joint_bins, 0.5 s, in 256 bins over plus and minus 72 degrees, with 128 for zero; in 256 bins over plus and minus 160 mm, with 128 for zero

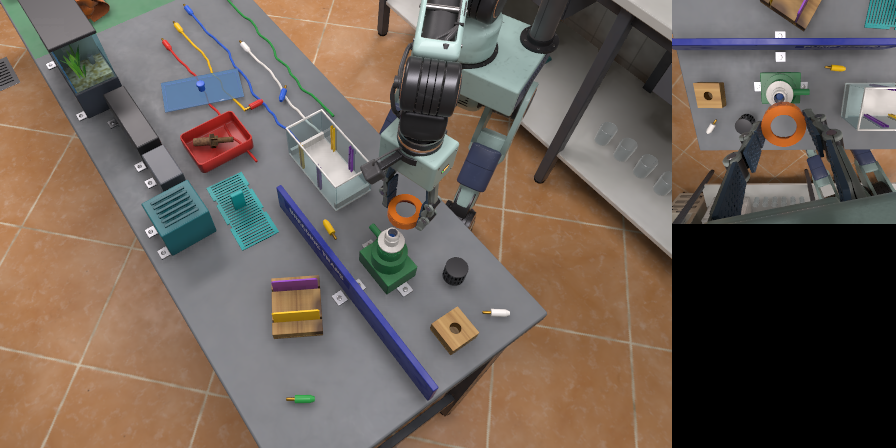R joints 1 30 23 73 -12 79 -151, 564 136 187, -1 0 -100, -11 -99 0, 57. Torso joints 293. Base. Camera 1028 313 963, -41 -29 -86, -56 83 -1

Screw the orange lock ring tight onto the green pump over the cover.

126 130 124 129 129 125 127 86 128 128 128 128
